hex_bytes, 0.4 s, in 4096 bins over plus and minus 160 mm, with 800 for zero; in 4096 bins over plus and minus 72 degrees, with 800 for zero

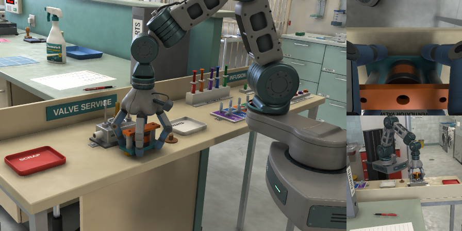R -62 414 950, 0 100 0, -100 0 0, 74, tips 0 -46 156, 47 0 157, 0 47 157, -47 0 157. Base. Camera 439, 2 33 94, 100 -6 0

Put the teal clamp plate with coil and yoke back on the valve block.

7B9847581800800800A0D800800800800800800800800800800800800800800800
